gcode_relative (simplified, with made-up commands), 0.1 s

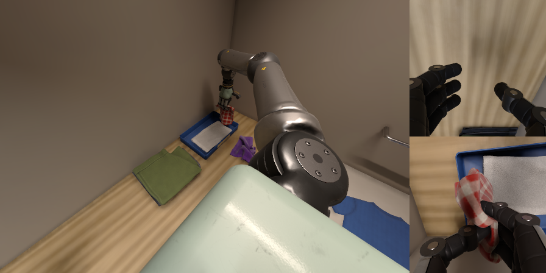R 504 -715 953, 0 -10 -100, 0 100 -10, 0, tips 0 5 135, 23 9 147, 0 17 150, -23 9 146. L 432 345 933, 5 -16 -99, 100 0 5, 42, tips 0 31 145, 23 -29 146, 0 -29 147, -23 -29 146. Base. Head -48 48. Camera 107 -60 1492, 44 -50 -74, -74 -67 0

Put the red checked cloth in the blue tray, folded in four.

T1 G91 G1 X0.1 Y1.9 Z-3.3
T2 G91 G1 X0.0 Y0.0 Z0.0 A0.0 B0.0 C0.0 S43.0
